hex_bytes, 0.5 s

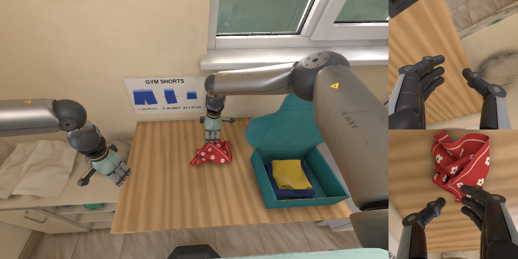R 82 611 496, 0 100 0, 3 0 -100, 27, tips 0 -23 145, 23 21 147, 0 22 146, -23 22 147. L -296 572 274, 0 100 0, -90 0 44, 32, tips 0 26 145, 23 -24 147, 0 -24 147, -23 -24 147. Base. Camera 720, 0 75 66, 100 0 0

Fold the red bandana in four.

7F67418C67FC806698C7F8008008008008008008008008008008008007FF806803800800800BEB800800800800800800800800800800800800800800800
